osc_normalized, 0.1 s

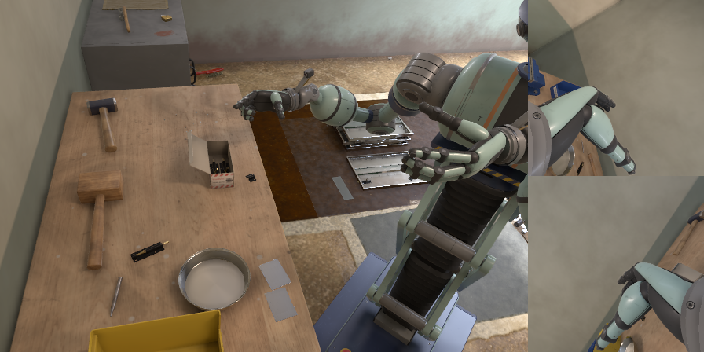R 339 -520 252, 88 46 14, 46 -89 4, 81, tips 15 -12 123, 18 106 124, 4 63 111, -12 65 115. L 471 -102 476, 31 -94 14, -95 -29 12, 96, tips 15 12 123, 21 -106 124, 4 -106 125, -13 -107 122. Camera 1029 9 834, -60 -43 -68, -63 77 6

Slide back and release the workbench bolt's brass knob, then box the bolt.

[0.000, 0.000, 0.000, 0.000, 0.000, 0.000, -0.50, 0.000, 0.000, 0.000, 0.000, 0.000, 0.000, 0.001, 0.001, -0.008, -0.005, 0.007, 0.010, 0.000, 0.000, 0.000, 0.000, 0.000, 0.000, -1.00, 0.000, 0.000, 0.000, 0.000, 0.000, 0.000, 0.000, 0.000, 0.000, 0.000, 0.000, 0.000]
